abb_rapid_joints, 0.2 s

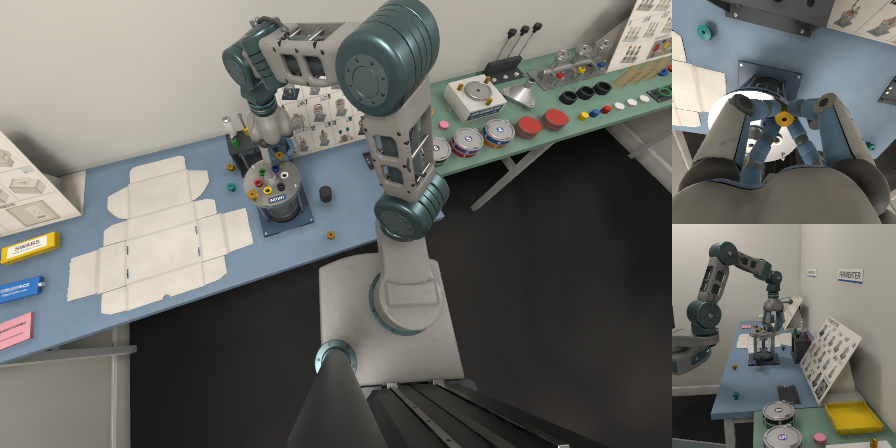R joints 2 -52 16 102 0 62 159, 464 291 197, 0 0 -100, -31 -95 0, 20, tips 0 -19 158, 20 0 157, 0 20 157, -19 0 158. Torso joints 589. Base. Camera -1 160 757, 40 -3 -92, -6 -100 0
MoveAbsJ [1.5,-52.5,16.4,101.7,-0.4,61.9,159.4], vmax, fine, tool0;
g_MoveTo 19.6;
Set_thumb [0.0,-18.8,157.8];
Set_index [19.8,0.0,157.5];
Set_middle [0.0,19.8,157.2];
Set_ring [-19.0,0.0,157.8];
Set_torso [589.0];
Set_base [0.0,0.0,0.0];

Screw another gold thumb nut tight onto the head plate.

MoveAbsJ [2.1,-53.3,16.6,101.0,0.3,62.7,149.1], vmax, fine, tool0;
g_MoveTo 22.3;
Set_thumb [0.0,-20.8,157.8];
Set_index [21.7,0.0,157.5];
Set_middle [0.0,21.8,157.2];
Set_ring [-21.0,0.0,157.8];
